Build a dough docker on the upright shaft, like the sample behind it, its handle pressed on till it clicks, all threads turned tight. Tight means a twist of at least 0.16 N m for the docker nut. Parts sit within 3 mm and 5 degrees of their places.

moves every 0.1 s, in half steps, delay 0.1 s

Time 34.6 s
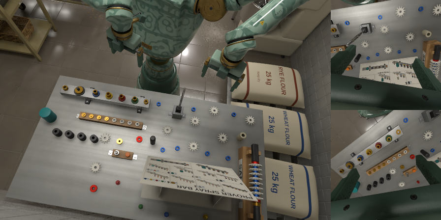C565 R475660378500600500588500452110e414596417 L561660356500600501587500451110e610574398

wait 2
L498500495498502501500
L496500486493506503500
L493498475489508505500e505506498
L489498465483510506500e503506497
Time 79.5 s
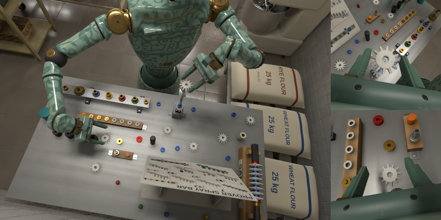C565 R445739323571570498497500400070e392685395 L533676361436571471458500591055e616683405

L500518500
L501530502
L501540502
L500564500e504550518
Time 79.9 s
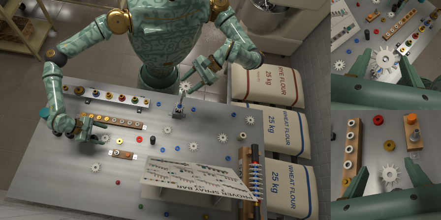C565 R445739323571570498497500400070e392685395 L533680361436571471459500591055e617686406

L502586499e505564526
L503600501e506568532
L501604502e506564537
L500602500e504560538
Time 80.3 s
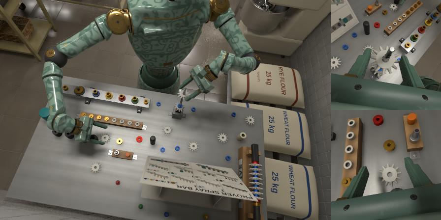C565 R445739323571570498497500400070e392686394 L533698361436571471459500591055e618698411

L501598502e501556537
L501576502
L501552502
L501526502
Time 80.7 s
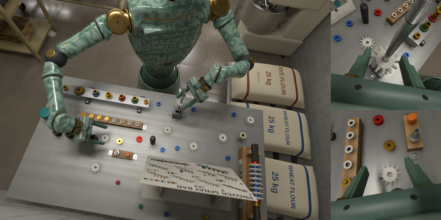C565 R445739323571571498497500400070e392686395 L533716361435571471459499591055e618710418

hold
L502500499499500498500
hold
L500498500500500500515
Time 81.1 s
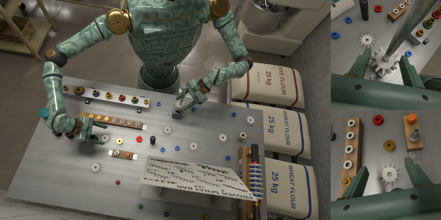C565 R445739323571570498497500400070e392685395 L533721361436571471459500591055e618712420

hold
hold
hold
L503498503
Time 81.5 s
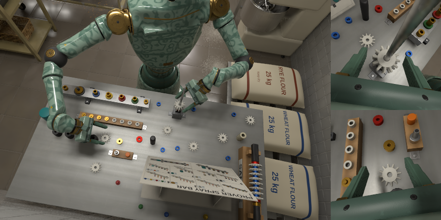C565 R445739323571570498497500400070e392686395 L533721361436571471459500591070e618711420

L515492509
L533486514500500500468
L557482520
L580484521
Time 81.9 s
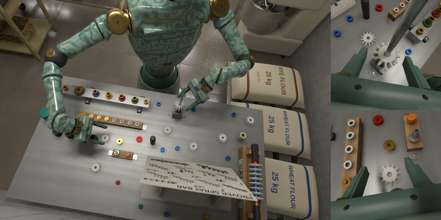C565 R445739323571570498497500400070e392686395 L537720362436571471459500591056e621711422

L593498513
L598516504
L598526500
L598526498e531494554
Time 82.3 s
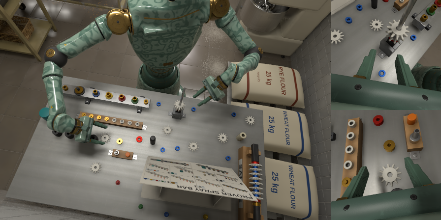C565 R445739323571570498497500400070e392686395 L556720365436571471459500591038e632708433

L597526496
L597528496499502498500
L598528498
L598528498
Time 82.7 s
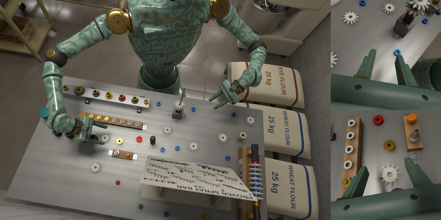C565 R445739323571570498497500400070e392685394 L577725364435571471460500591038e639705444

L596528499
L596528499
L593530498
L584536497
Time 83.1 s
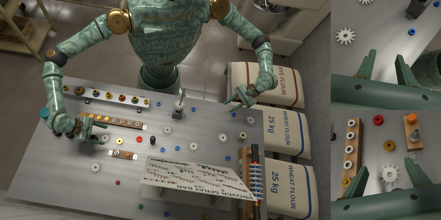C565 R445739323571570498497500400070e392685394 L595731364435571471460500592038e642702450

L556538499
L529534500
L509520500
L503506501
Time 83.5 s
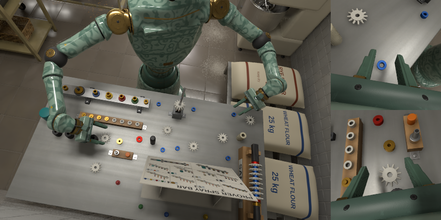C565 R445739323571570498497500400070e392685394 L611739363435570471460500592038e643702451

hold
hold
L498516501
L499532503
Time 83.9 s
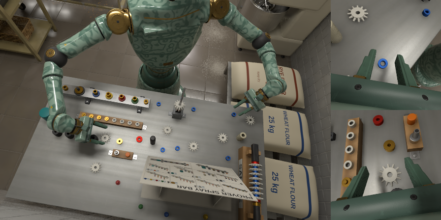C565 R445739323571570498497500400070e392685394 L611740363435571471460500592038e643702451

L499538503
L501536502
L500532500
L500526500
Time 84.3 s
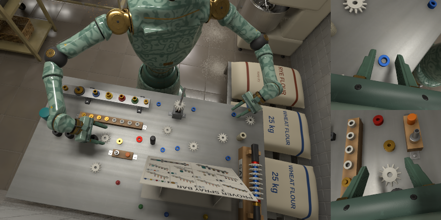C565 R445739323571570498497500400070e392685394 L611748363435571471460500592038e641705451

L501516502
L499504503
hold
L500498500
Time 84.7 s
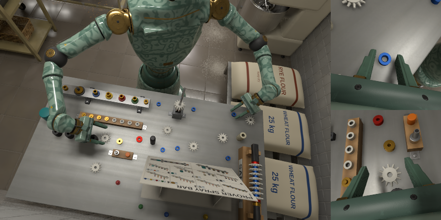C565 R445739323571570498497500400070e392685394 L611751364435570471460500592038e640706451

L500500500502502499462
hold
L500498500500500500500
hold
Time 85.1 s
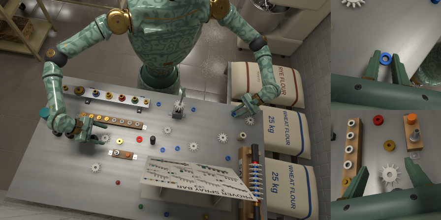C565 R445739323571570498497500400070e392685394 L611751363435571472461500592022e640706450

L501496502
L499480498
L499460492
L495436478
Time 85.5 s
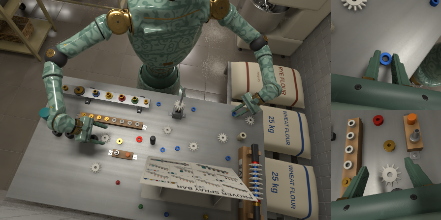C565 R445739323571570498497500400070e392685394 L611749363435571472460500592022e641705450

L487420466
L470414467e497484469
L451414478
L435420492498500501500
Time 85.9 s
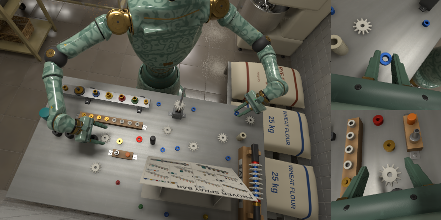C565 R445739323571570498497500400070e392685394 L608734357435571472460500592022e641701445

L426426502
L423430508
L419430510
L419430510501500502500
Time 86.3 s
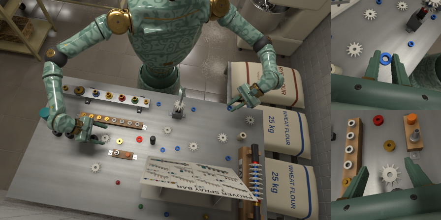C565 R445739323571570498497500400070e392685395 L590716357436571471460501592022e641699441

L422432511
L422432511
L420432512
L420432512
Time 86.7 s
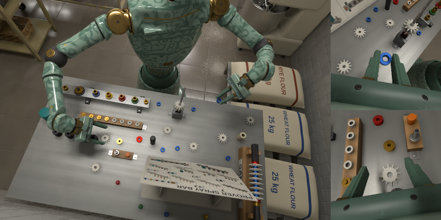C565 R445739323571570498497500400070e392685394 L573702359436571472460500591022e638696433

L420432512
L422432511e466478443
L420432512499498503500
L419432510
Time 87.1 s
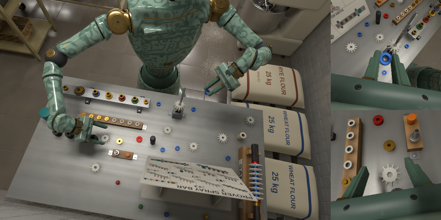C565 R445739323571571498497500400070e392685395 L556687361436571471459500591022e632690422

L421436509
L430454505
L438474499
L451492493
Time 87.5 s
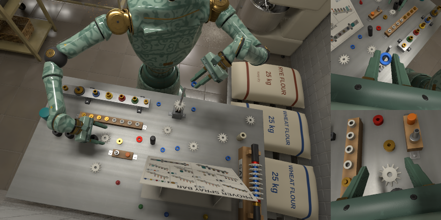C565 R445739323571570498497500400070e392685394 L540676362436571471459500591022e623683410

L464504492
L480506496
hold
hold
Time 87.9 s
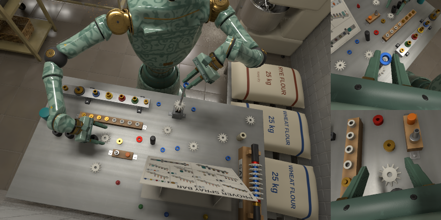C565 R445739323571570498497500400070e392685394 L533676361436571471459500591022e618682405

hold
hold
R498514501 L500508500
R496530502500498500500 L500518500
R498538501 L501528502
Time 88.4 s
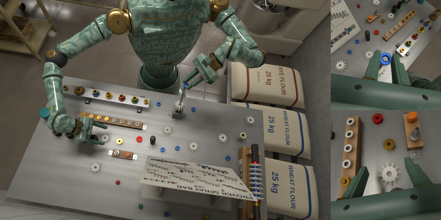C565 R445740323571570498497500400070e393686394 L533677361436571470459500591022e618682406

R498538501500498500500 L501536502
R499534503 L501558502e502544514
R499526503 L500582500e503558521
R501514502 L500594500e506562528
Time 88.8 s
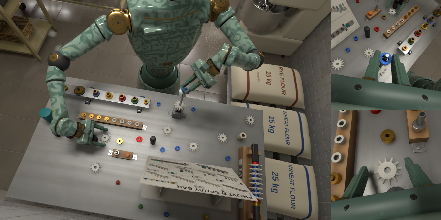C565 R444749323571570499499500400070e394690393 L533688361435571471459500591022e619689408

L503598501e505560531
L501598502e502558534
L501594502e501552532
L501574502499500498500e501540526
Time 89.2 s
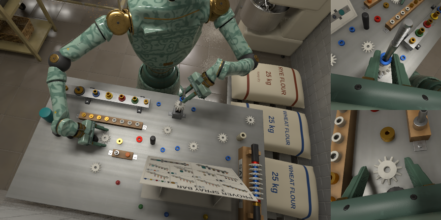C565 R444750323571570499499500400070e395690393 L533709361435570471459500591022e620702415

L501550502
L501524502
hold
hold
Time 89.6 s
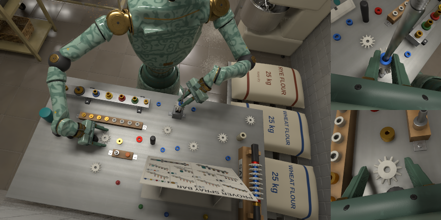C565 R444750323571570499498500400070e395690393 L533719361436571471459500591022e620709419

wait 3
L503498501
hold
hold
R500498500500500500460 L500498500500500500517
R500498500500500500460
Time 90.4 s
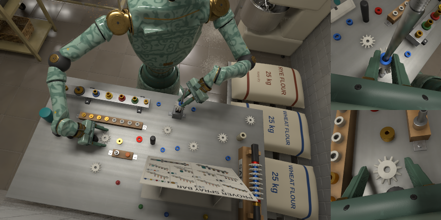C565 R444751323571570499498500400070e395690393 L533719361436571471459500591022e620709419

R500500500500500500460
R499500503500500500490 L501500502
R501496502500500500490 L503498503
R501480502500500500490 L514492507
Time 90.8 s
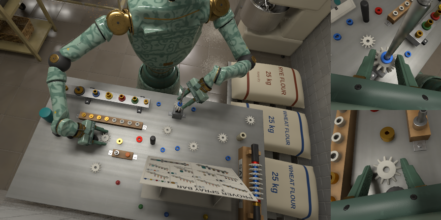C565 R444750324571570499498500400055e395690393 L534719361436571471459500591039e620709419

R505458502 L530488513
R521432508498498501500 L552494523
R540416517 L568508529
R554414524500496500500 L564538526
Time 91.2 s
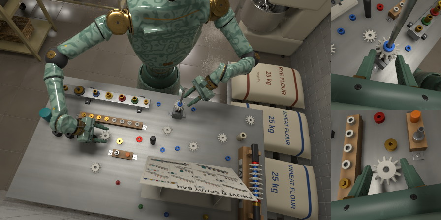C565 R447740325571571499499499400055e393687394 L542717364436571471459501591039e625708423

R565418528502496499500 L552568518500502500500
R568420529502496499500 L541582514
R568420529501496497500 L534580513
R568420529499496498500e504484489 L524564509
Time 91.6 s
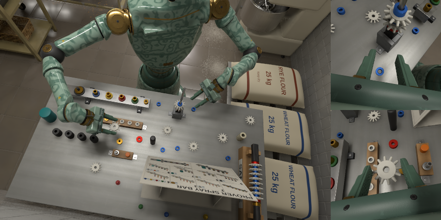C565 R461722331570571501502500400055e391681396 L553732368435570471460500592039e632711437

R568420529499496498500e507486486 L511544504
R568420529500494500500e515494476 L503522501
R569420528e519496470
R569420528501496497500
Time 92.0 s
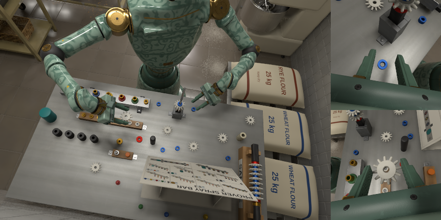C565 R476705337570571503505499400055e392679393 L555740369435570471460500592039e632714442

R568420529501496497500
R568420529500496500500
R568420529500496500500
R568420529499496498500 L501500502500502500500
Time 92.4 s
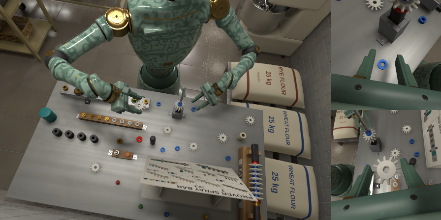C565 R490688343570571505508500400055e399677384 L555740369435571471460500592039e632714442

R568420529499496498500
R570420530499496498500
R573426531502496499500
R578438533500496500500
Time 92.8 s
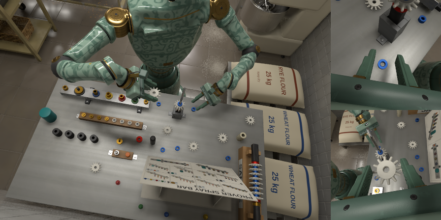C565 R505671350570571507511499401055e410673373 L555740369435571472461500592039e632714442

R584456537499494498500
R584498537
R576536532499496498500
R562548525
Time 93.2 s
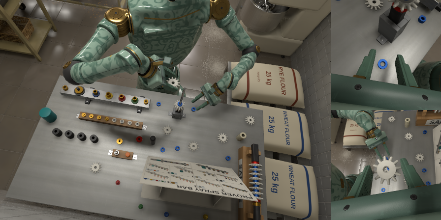C565 R523666358570571510514500401055e425668364 L555740369435571472461500592039e632714442

R549542517
R541534513
R532524508
R518512505
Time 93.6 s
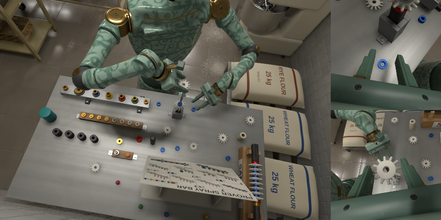C565 R534674361570571510515500401055e433673361 L555740369435571472461500592039e632714442

hold
hold
hold
R500508500 L500516500
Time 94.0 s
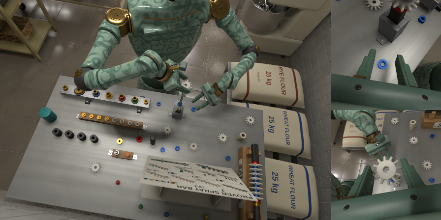C565 R535675361570571510515499401055e434673360 L555740369435571472461500592039e632714442

R498518501 L501530502
R498526501 L501536502
R498532501 L502538504
R500554500 L501534502
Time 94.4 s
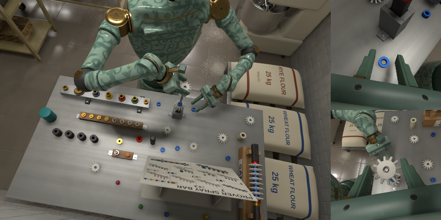C565 R535680361570571510515499401055e434676361 L555746369435570472461500592039e632716443

R500576500 L501526502
R498588501500498500500 L501516502
R497594503
R499594503
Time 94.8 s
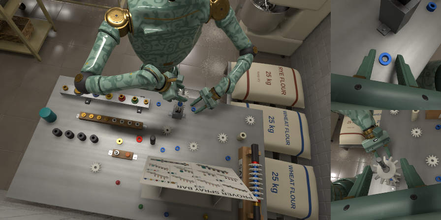C565 R535696361570571511516499401055e431684363 L555751369435570472461500592039e631718445

R499588503 L498498501
R498568501
R498546501
R498522501
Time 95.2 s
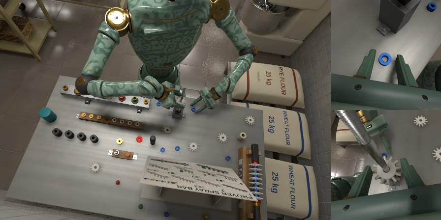C565 R535713361570570511516499401055e428694367 L555751369435570472461500592039e631718445

hold
hold
R501500502
R501500502500500500515 L500500500500500500462
hold
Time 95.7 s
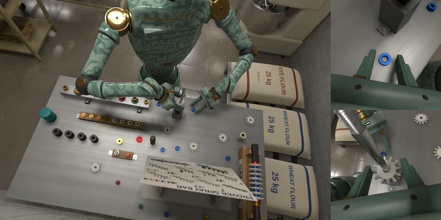C565 R535715361570571510515499401055e427695367 L555751369435570472461500592039e631718445

hold
hold
R496496500 L500494500
R481490497 L499480498
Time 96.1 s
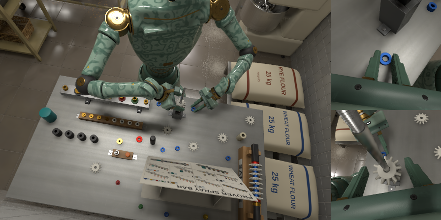C565 R535715361570571511515499401070e427695367 L555751369435570472461500592022e631718445

R462484493500502500500 L498460495
R437482482500506500500 L496434482e499482472
R417484467500510500500 L494414472e496476456
R412500450500518500500 L486404473
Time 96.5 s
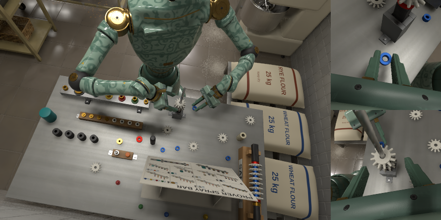C565 R525712358570571508512499401070e420693370 L555741366435571472460500592022e631715441

R415516437501526502500 L480400480
R417520432500530500500 L478398490
R417522432500530500500 L475398498500498500500
R417522432500530500500 L474398501
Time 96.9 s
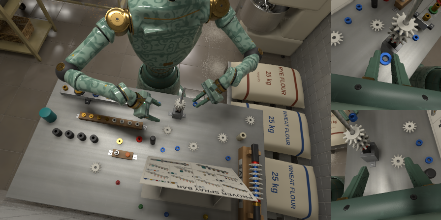C565 R506715344571570495493500400070e406690380 L551719363435571472460500592022e630708430

R417522432500530500500 L473398503
R417522432499530503500 L473398503
R417522432499530503500 L473398503
R416522430500530500500 L475398502501500502500
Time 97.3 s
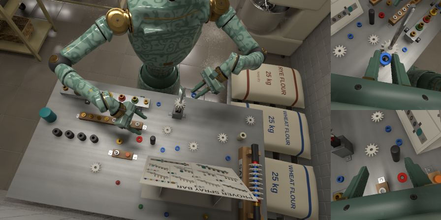C565 R488720329567571479471500404070e398687388 L545697363436571471459501591022e628697420

R414522431500530500500 L474402501e473446455
R415522433498530501500 L469418499
R417522432498530501500 L463438495
R415522433498530501500 L463468490
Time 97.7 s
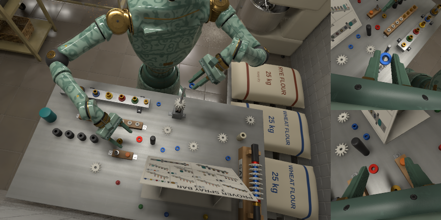C565 R470725313561571465450500413070e394686392 L539678363436571471459500591022e623684410

R415522433498530501500 L466494489
R415522433501530502500 L480502494
R415522433501530502500
R418524434498530501500
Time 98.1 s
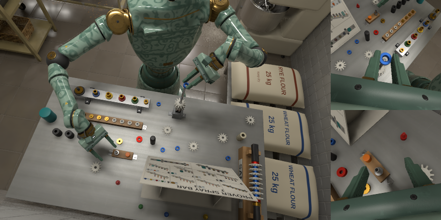C565 R451730298552571453433500426070e395687392 L533676361436571471459500591022e618681405

R425530439498528501500
R448536457498520501500
R472534477499512503500
R490522493 L501500502
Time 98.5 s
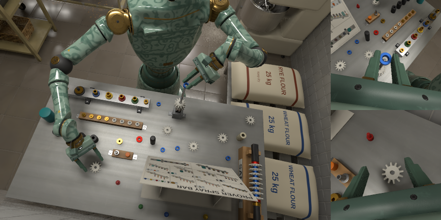C565 R437737287544571444421500439070e398690389 L533676361436571471459500591022e618681405

hold
hold
hold
R502514499 L501508502
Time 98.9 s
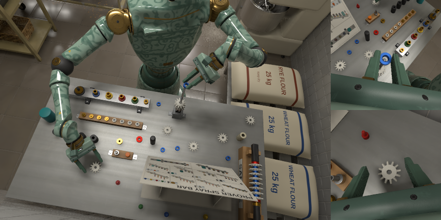C565 R437739287542571444420499440070e399691388 L533676361436571471459500591022e618681405

R503530497499502498500 L501516502
R504538498 L503522501
R500536500500502500500 L501528502
R500532500 L501548502
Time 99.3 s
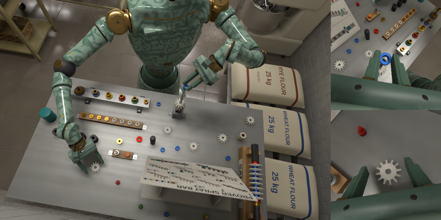C565 R437746286542571443420500441070e400694388 L534680361436571471459500591022e619683406

R500526500 L500568500
R501514502 L500584500500498500500
L500590500e503562527
L501590502
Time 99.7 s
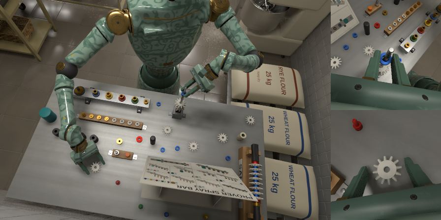C565 R437751286542571443419500441070e402697387 L534696361436571471459500591021e620692410

L501584502
L501564502
L501544502
L501522502
